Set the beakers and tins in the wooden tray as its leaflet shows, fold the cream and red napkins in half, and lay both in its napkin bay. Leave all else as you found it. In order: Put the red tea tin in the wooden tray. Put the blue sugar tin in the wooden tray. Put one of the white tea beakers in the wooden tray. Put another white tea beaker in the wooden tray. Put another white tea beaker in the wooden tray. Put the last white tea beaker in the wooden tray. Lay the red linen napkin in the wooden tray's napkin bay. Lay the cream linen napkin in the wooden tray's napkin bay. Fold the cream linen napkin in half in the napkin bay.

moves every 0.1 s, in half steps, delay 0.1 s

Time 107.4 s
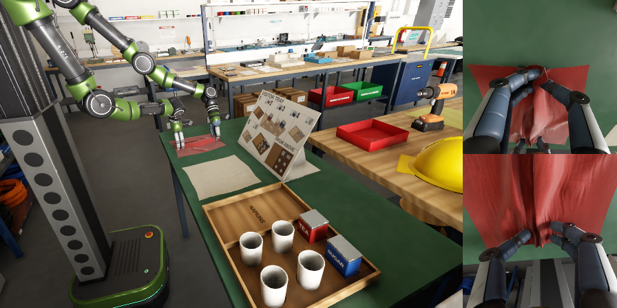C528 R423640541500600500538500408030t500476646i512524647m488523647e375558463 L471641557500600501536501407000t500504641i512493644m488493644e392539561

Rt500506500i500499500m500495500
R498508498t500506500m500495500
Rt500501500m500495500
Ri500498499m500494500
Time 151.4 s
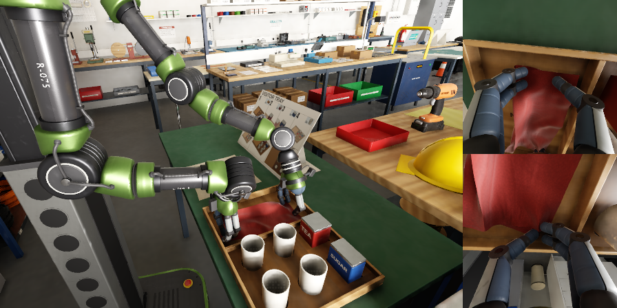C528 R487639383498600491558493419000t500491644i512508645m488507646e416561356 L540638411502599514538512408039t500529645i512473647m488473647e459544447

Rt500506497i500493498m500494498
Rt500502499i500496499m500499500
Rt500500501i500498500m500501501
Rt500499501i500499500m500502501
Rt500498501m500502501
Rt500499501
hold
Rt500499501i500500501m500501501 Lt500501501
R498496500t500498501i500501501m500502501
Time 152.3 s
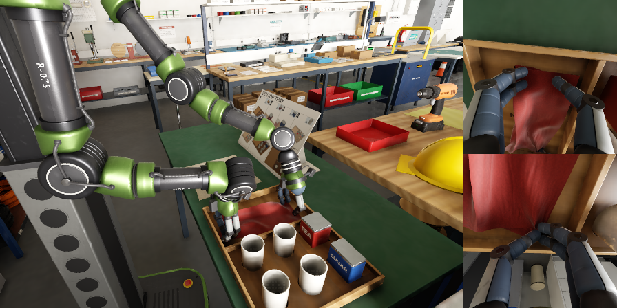C528 R487639382498600490558493419000t500492644i512505645m488505645e416561356 L540638411502599514538512408039t500529645i512473647m488473647e459544447

R498490500
R496486503
R492486510 L496498503
R488490513i500501500 L496494503t500501500
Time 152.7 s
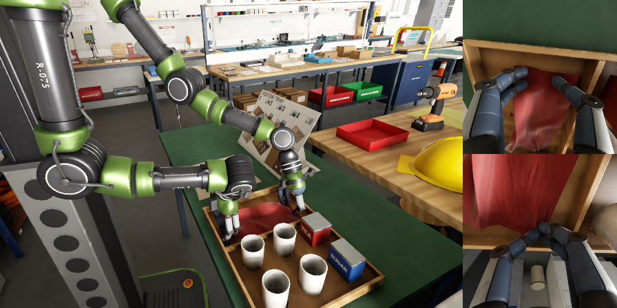C528 R487638382498600490558493419000t500491645i512506646m488506646e416561356 L540638411502599514538512408039t500528646i512473647m488473647e459544447

R490492510t500496500i500505500m500504500 L498490502
R493492507t500493501i500509501m500509501 L498486500
R497490505t500492500i500510500m500510500 L500484500
R496490503t500494500i500507500 L498486500t500502500i500497500m500497500
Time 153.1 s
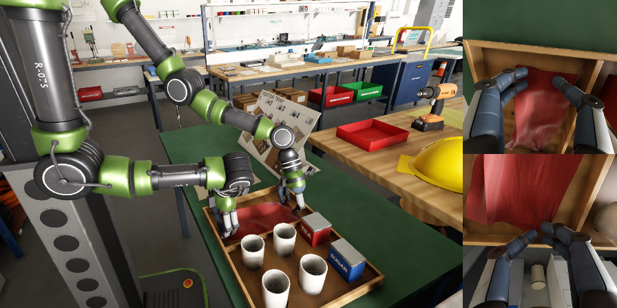C528 R486636384498600490558493419008t500486645i512512647m488511647e415561355 L540636411502599514538512408039t500529646i512473647m488473647e458544448

R496488501t500491500i500510500m500510500 L498484500
R496480503 L496476503i500497500
R499462504 L496460503
R498450519502504500500t500495500i500506500m500506500 L491448514496500501500t500503500i500497500m500497500
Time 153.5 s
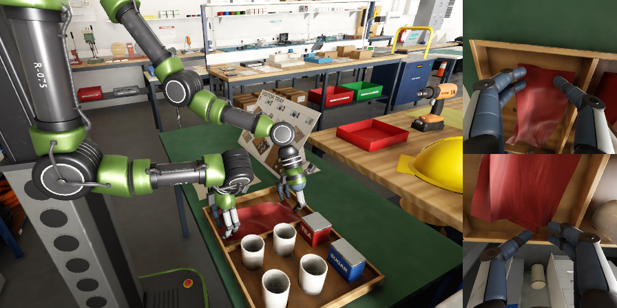C528 R486634384498600490558493419027t500477645i512522647m488521647e414560355 L540633411502599514538512408044t500531646i512470647m488470647e457545448

R498448543504510499500t500489500i500511500m500511500 L482448532492500502500i500497500
R496454574507518496500 L468456555488500502500
R496458603511524496500 L458460574484498501500
R496464611511526496500 L453466581482498502500
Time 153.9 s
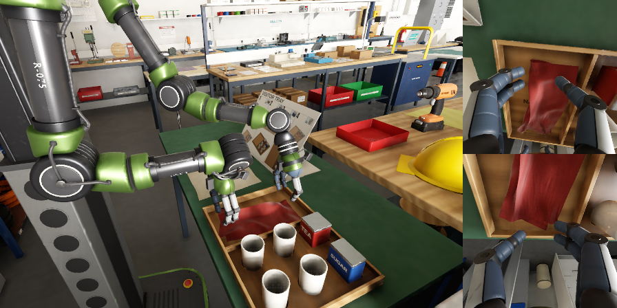C528 R486625392499600493552495415047t500467645i512532647m488531647e414560354 L537625416501600509538508408049t500533646i512468647m488468647e450550453

R495470599512524498500 L457472572484500501500
R496478572510518498500 L469480551488500502500
R498488539 L483488528
hold
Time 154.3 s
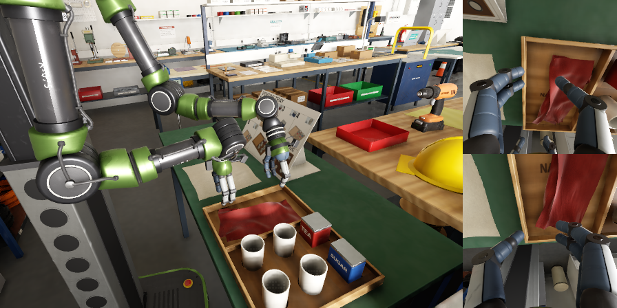C528 R485620408500600499540499408050t500466645i512533647m488533647e416561352 L531621428501600500539500408049t500534646i512467647m488467647e440556460

hold
hold
hold
L498500500
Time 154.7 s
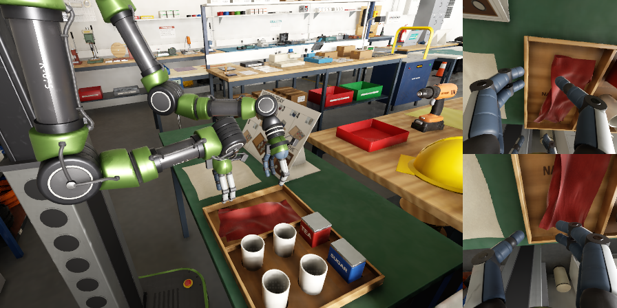C528 R485620409500600500539500408050t500466645i512533647m488533647e417561352 L530620428500600500539500408049t500534646i512467647m488467647e439556461

Rt500503500i500496500m500497500 L496500503
R509502494t500512500i500488500m500488500 L489498516
R520506488t500512500i500488500m500488500 L480498534
R531508482t500512500i500487500m500488500 L472496553
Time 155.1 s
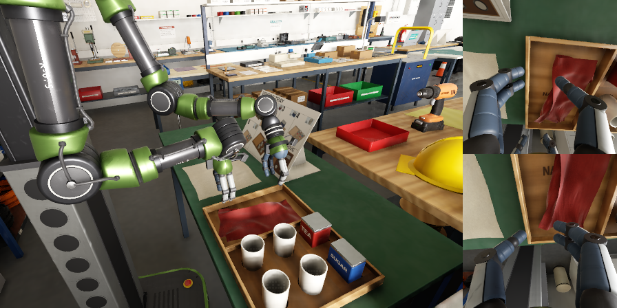C528 R486621409500600500540500408037t500472646i512527647m488527647e417561352 L530620430500600500539500408049t500534646i512467647m488467647e439556461

R537510478t500502499i500497499m500498499 L467496562
R538510476t500510497i500492498m500492498 L464496566
R538510476t500505500i500496500m500495500 L462498567
R538510476t500508498i500493499m500493499 L464496566
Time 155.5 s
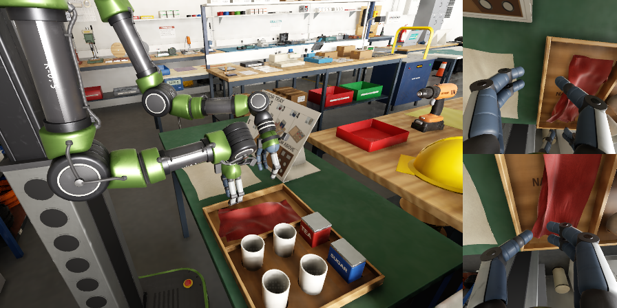C528 R493622405500600500540500408018t500482644i512518646m488518646e420561355 L524620440500600500539500408049t500534646i512467647m488467647e432558464

R538510476t500498502i500500501m500500501 L464498564
R538510476t500503499i500497499m500497499 L464496564502502500500
R538510476t500510496i500491497m500491497 L464498564
R537510478t500501500i500499500m500499500 L464498564
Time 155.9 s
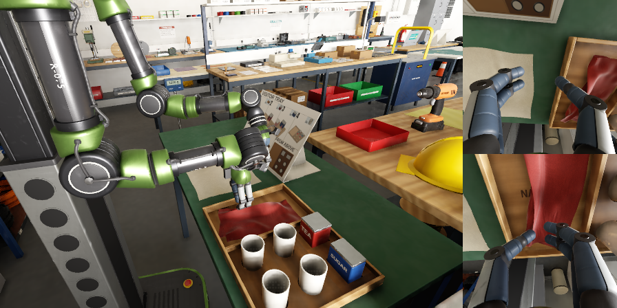C528 R501625400500600500539500408007t500488643i512512645m488512645e426562358 L518619453500600500538500407049t500534646i512467647m488467647e424560467

R533512479t500496502i500503501m500503501 L465502562
R530514486m500505502 L465506560
R523516491i500503501 L468512555
R520516496 L470516553
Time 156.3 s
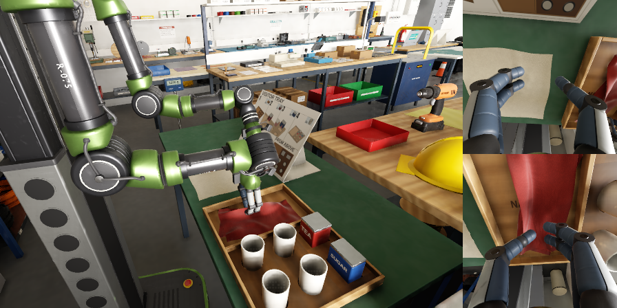C528 R506627398500600500540500408012t500485645i512514646m488514646e429562359 L513620462500600500538500407049t500534646i512467647m488467647e420561468

R514518499 L471518551
R514518499 L472518553
R515518501 L470520553
R515518501 L469520551
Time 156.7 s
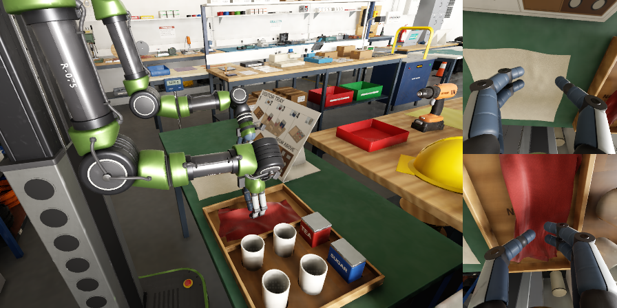C528 R509630397500600500540500408013t500484645i512515646m488514646e432562360 L508623471500600500538500407049t500534646i512467647m488467647e417561469

R513518502 L471520549
R509518506 L474516544
R504518511 L479514539
R498516521 L485508525
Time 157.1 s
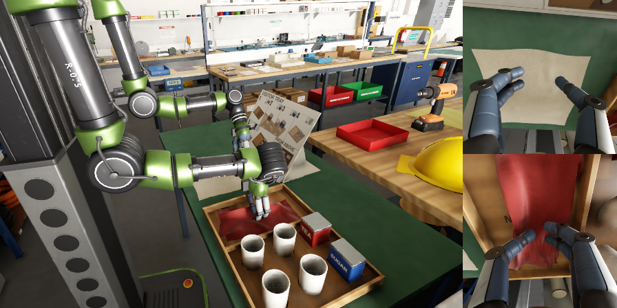C528 R511633398500600500540500408013t500484645i512515646m488514646e436562360 L503627480501600500538500407049t500534646i512467647m488467647e415562469

R489514529
R486510533
R484508534
R482504534
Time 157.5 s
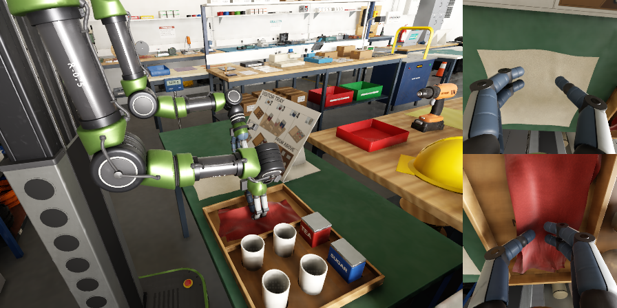C528 R510636403500600500540500408013t500484645i512515646m488514646e436562361 L502628482500600500538500407049t500534646i512467647m488467647e414562469

R483502536
R483500536
R483500536t500496500i500504500m500504500
R480494533t500492500i500508500m500509500
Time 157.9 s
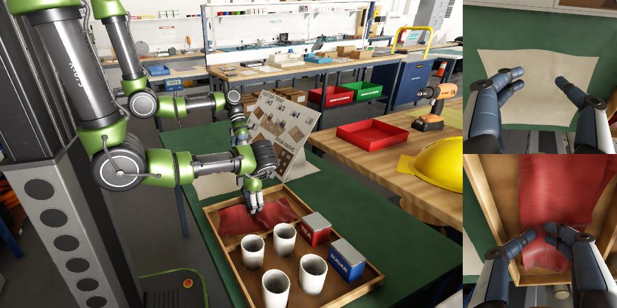C528 R507636409500600499539500408014t500484645i512515646m488515646e436562361 L502628482500600500538500407049t500534646i512467647m488467647e414562469

R477484529
R468462525
R461440520
R458432516
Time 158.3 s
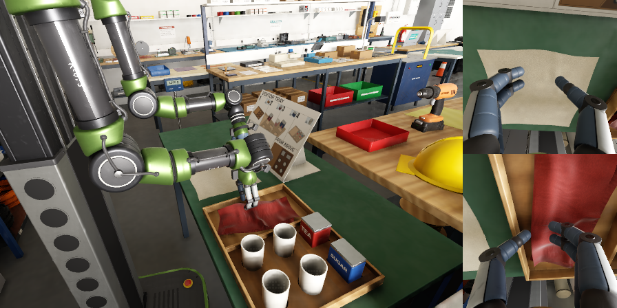C528 R503633414500600499540500408029t500476645i512522646m488523646e434562361 L502628482500600500538500407049t500534646i512467647m488467647e414562469

R462436512
R473458507
R486478503
hold
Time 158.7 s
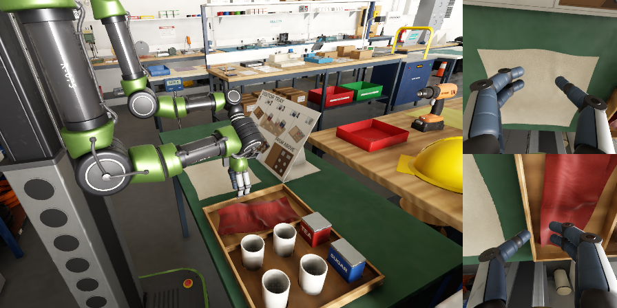C528 R497623416500600500540500408030t500476645i512523646m488523646e429562359 L502628482500600500538500407049t500534646i512467647m488467647e414562469

hold
hold
hold
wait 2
L498500498
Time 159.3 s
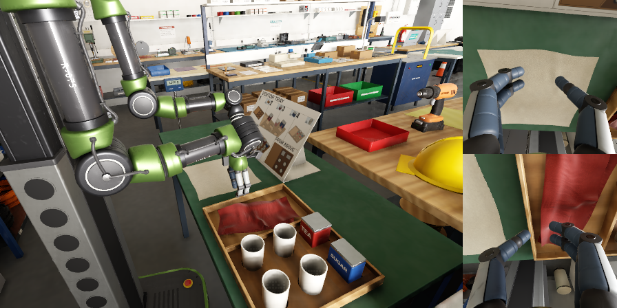C528 R497623417500600500540500408030t500476645i512523646m488523646e429562358 L502628482500600500538500407049t500534646i512467647m488467647e414562469

hold
hold
L498498498
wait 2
R483496516t500492500i500508500m500508500
R466492533t500490500i500510500m500510500
R444488558i500509500
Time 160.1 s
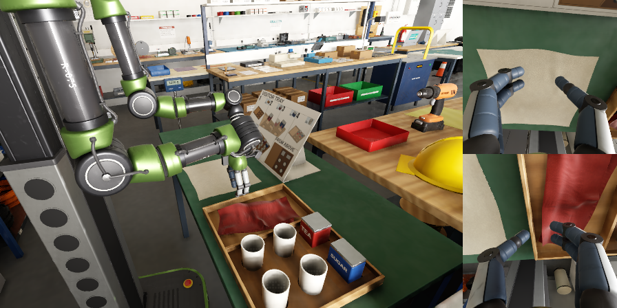C528 R496623418500600500539500408037t500472645i512526646m488527646e429562358 L502628482500600500538500407049t500534646i512467647m488467647e414562469

R429486573
R419490585
R416494588500502500500
R416502590
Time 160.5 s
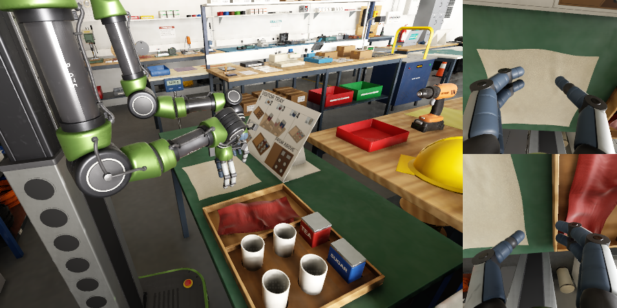C528 R485621431500600499539499408049t500466645i512533646m488533646e427562357 L502628482500600500538500407049t500534646i512467647m488467647e414562469

R416510590
R416518590
R416522588
R418524588
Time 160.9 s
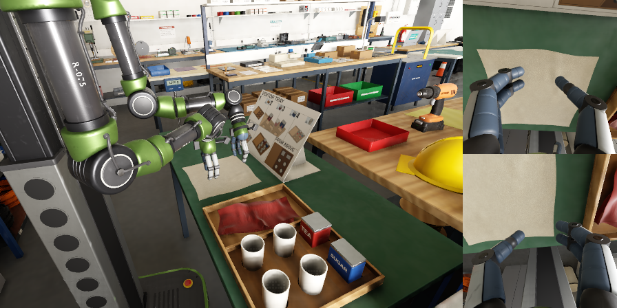C528 R470623446500600498539498408050t500466645i512533646m488533646e429562358 L502628482500600500538500407049t500534646i512467647m488467647e414562469

R421524583
R434520570
R451514552
R471508530
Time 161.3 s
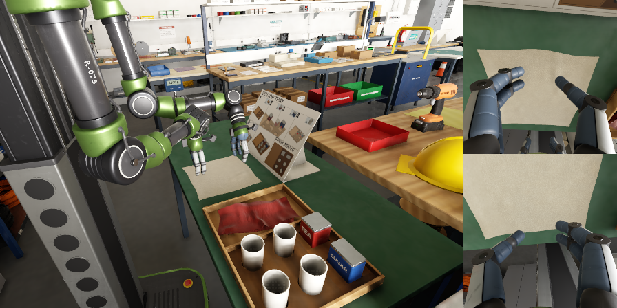C528 R457627461500600499539499408050t500466645i512533646m488533646e432562366 L502628482500600500538500407049t500534646i512467647m488467647e414562469

hold
R494500501500500500500
hold
hold
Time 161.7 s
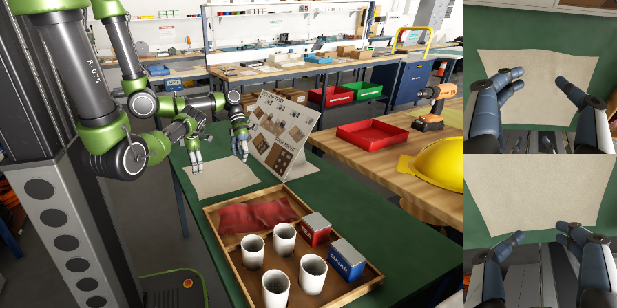C528 R455628463500600499539499408050t500466645i512533646m488533646e433561367 L502628482500600500538500407049t500534646i512467647m488467647e414562469

R519496484500508500500t500504500i500496500m500496500
R541494469498516502500t500505500i500495500m500495500
R569492449499526504500
R587490436497532505500i500498500m500499500
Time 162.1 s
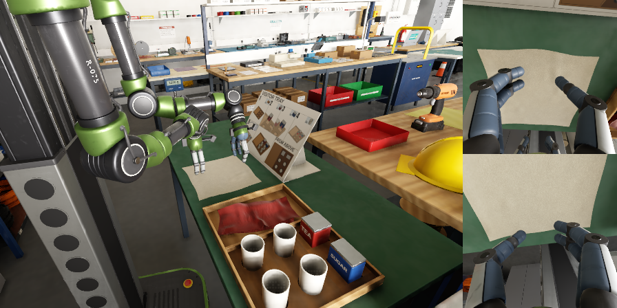C528 R459627460499600498533499406043t500470645i512529646m488530646e433562366 L502628482500600500538500407049t500534646i512467647m488467647e414562469

R599488425497536505500t500510498i500493499m500493499
R605488422497538505500t500504500i500497500m500497500
R605488422497538507500t500510497i500492498m500492498
R605490422497538507500t500496501i500502501m500501501
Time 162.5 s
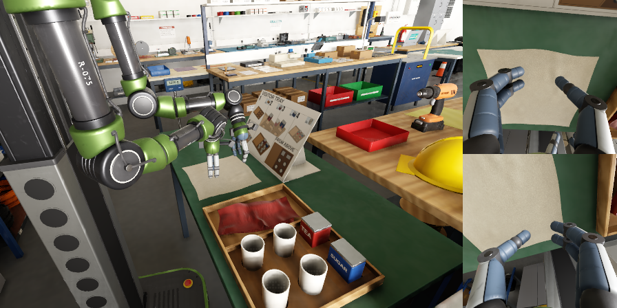C528 R477625448495600498513498401032t500476645i512525646m488525646e432562362 L502628482500600500538500407049t500534646i512467647m488467647e414562469

R605492424497538507500i500503501
R607496424497538505500
R607500424497538505500i500502500m500502500
R607502422497540507500
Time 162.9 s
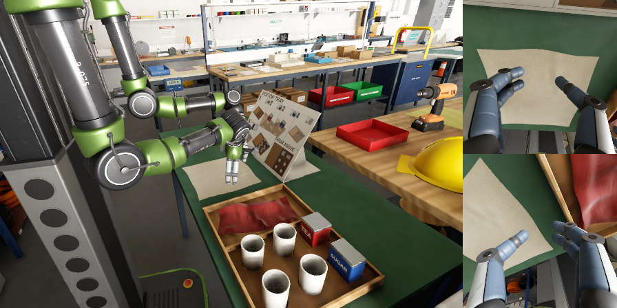C528 R497624433489599498487497401037t500473645i512527647m488526647e434562362 L502628482500600500538500407049t500534646i512467647m488467647e414562469

R605504422499540506500
R605508422499538506500
R605510424499538506500
R605512424499538506500
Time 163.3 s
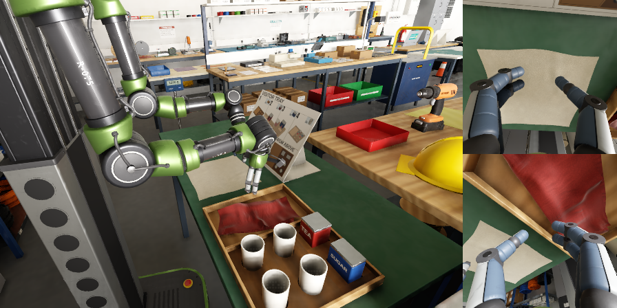C528 R513625422485599501467496406037t500472645i512527647m488527647e439561364 L502628482500600500538500407049t500534646i512467647m488467647e414562469

R603512424501538504500
R600512427501536504500
R584510439501532504500
R564506453500524502500
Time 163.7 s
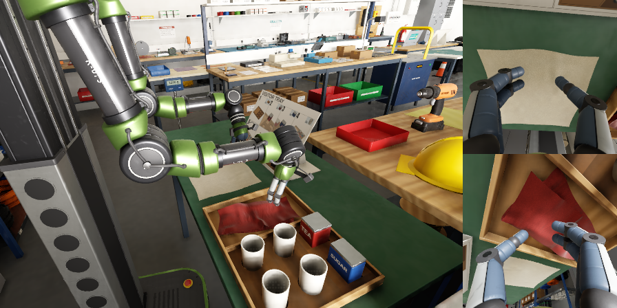C528 R533628408482598506445495416037t500472645i512527647m488527647e452559365 L502628482500600500538500407049t500534646i512467647m488467647e414562469

R535502471500514502500
hold
hold
hold
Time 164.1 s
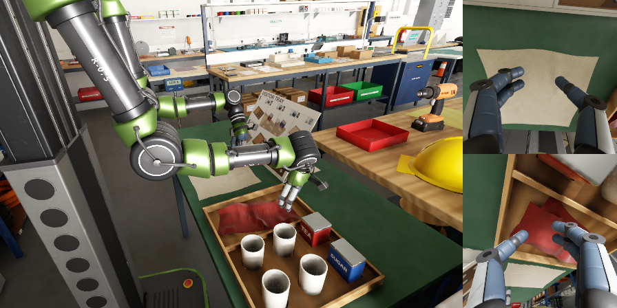C528 R538628404481598507440494420037t500472645i512527647m488527647e455558365 L502628482500600500538500407049t500534646i512467647m488467647e414562469

R500506498498504498500t500503500i500497500m500496500
R501512496498510498500t500506499i500496499m500496499
R500516492498514500500t500502500i500497500m500497500
R500516492498516500500t500507498i500495499m500495499
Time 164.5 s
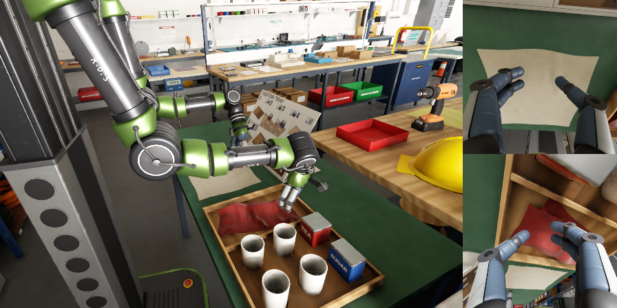C528 R538630404482598507438494422031t500476645i512524646m488524646e455558365 L502628482500600500538500407049t500534646i512467647m488467647e414562469

R500516492498516500500t500513495i500489497m500489497
R500518492498516500500t500498501i500500501m500501501
R500518492498514500500t500494502m500504501
R500518490498514500500i500506502
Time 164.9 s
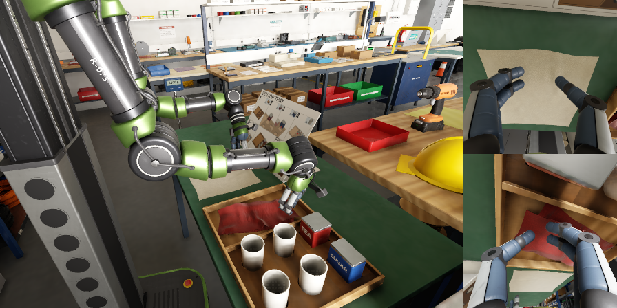C528 R538633402482598508430492429025t500479645i512521646m488521646e454558365 L502628482500600500538500407049t500534646i512467647m488467647e414562469

R502520491500512500500
R500524492500508500500
R501524494
R499522496
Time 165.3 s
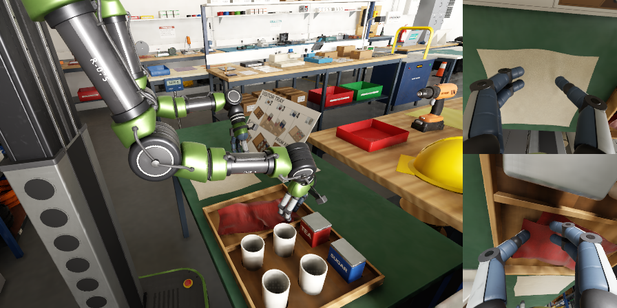C528 R539637401482598509426492433031t500476645i512524647m488524646e455558365 L502628482500600500538500407049t500534646i512467647m488467647e414562469

hold
hold
hold
R498504500498500500500t500500501i500498500m500499501
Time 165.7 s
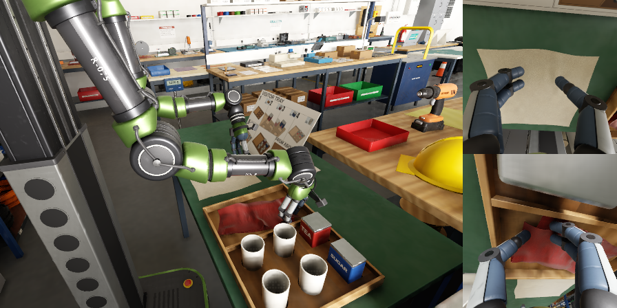C528 R539639401482598509426493433030t500476645i512524647m488524646e455558365 L502628482500600500538500407049t500534646i512467647m488467647e414562469

R500504500t500509501i500489500m500491501
R504504499496500503500t500505501i500494500m500494500
R504504497t500510497i500491497m500491497
R504504497497500505500t500519492i500484494m500484494
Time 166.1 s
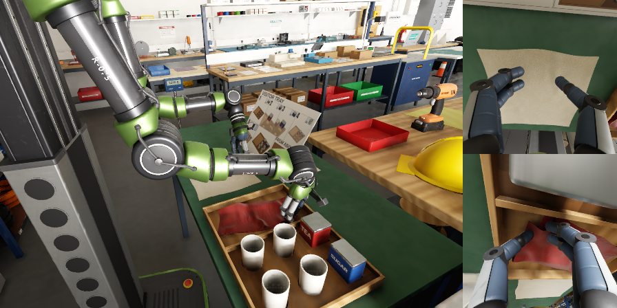C528 R540638401482598508426492433018t500482645i512517647m488518647e456558365 L502628482500600500538500407049t500534646i512467647m488467647e414562469

R504502499t500524488i500480492m500480492
R506498501496500503500t500518491m500485494
R504498501t500508497i500492498m500492498
R502498500498500502500t500502501i500497500m500497500
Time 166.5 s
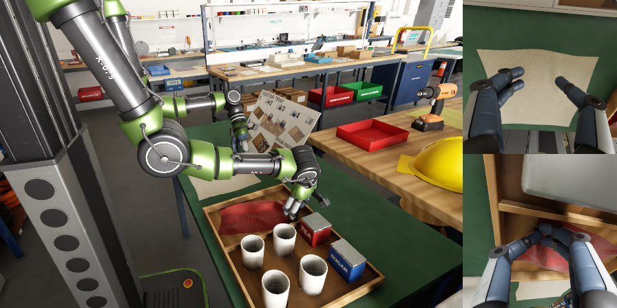C528 R541639401480598506426489433000t500495640i512506643m488507643e459557366 L502628482500600500538500407049t500534646i512467647m488467647e414562469

R502498500t500499502i500500501m500499501
Ri500499500
Rt500498501i500499500m500499500
Rt500497502i500500501m500501501
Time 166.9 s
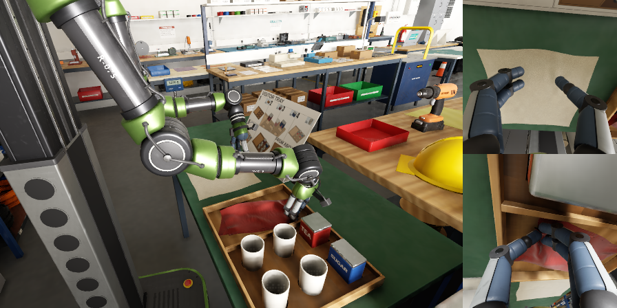C528 R542639401479598506426488434000t500494642i512507645m488508645e460556366 L502628482500600500538500407049t500534646i512467647m488467647e414562469

Rt500497502i500501501
Rm500502501
Rm500501501
hold
R498496498
R498492500t500496501i500505501m500503500
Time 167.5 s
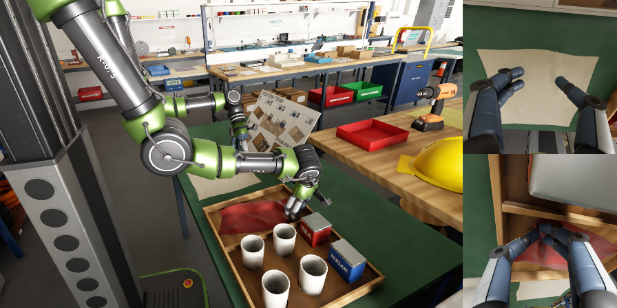C528 R542639401479598506426488434000t500491644i512507645m488510646e460556366 L502628482500600500538500407049t500534646i512467647m488467647e414562469

R498488500t500492501i500508501m500506500
R498486502t500491501i500509501m500507500
R498484502t500492501i500508501m500507501
R499484504t500494500i500506500m500506500
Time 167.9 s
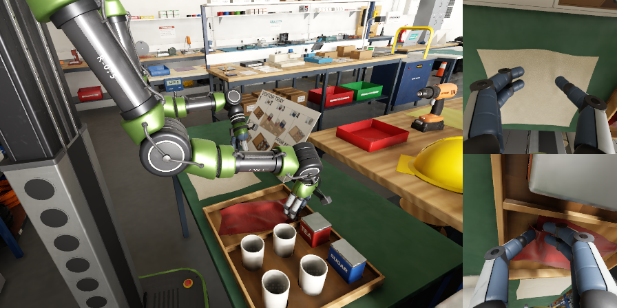C528 R542637401479598506426488434014t500483645i512515646m488515646e460557366 L502628482500600500538500407049t500534646i512467647m488467647e414562469

R496474509t500496500i500504500m500504500
R491458516t500498500
R481444526500498500500t500493500i500507500m500507500
R466442535498492498500t500487500i500514500m500513500
